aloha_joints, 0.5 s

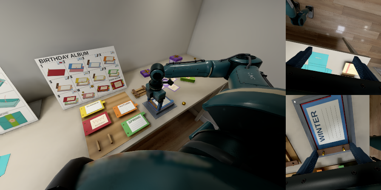R joints 83 70 -94 120 83 -83 -39, 374 -297 43, -1 0 -100, -100 0 1, 85. L joints 108 14 73 110 69 95 53, 164 571 236, 0 0 -100, 0 100 0, 110. Torso joints 361. Base. Head -33 44. Camera 98 -44 469, 61 -39 -70, -54 -84 0
[1.889, 0.244, 1.277, 1.916, 1.207, 1.659, 0.920, 1.00, 1.442, 1.225, -1.636, 2.099, 1.443, -1.440, -0.688, 0.77, 0.361, 0.000, 0.000, 0.000, -0.570, 0.769]

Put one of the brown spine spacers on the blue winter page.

[1.888, 0.243, 1.277, 1.916, 1.207, 1.659, 0.921, 1.00, 1.422, 1.220, -1.646, 2.091, 1.424, -1.419, -0.688, 0.75, 0.361, 0.000, 0.000, 0.000, -0.570, 0.768]
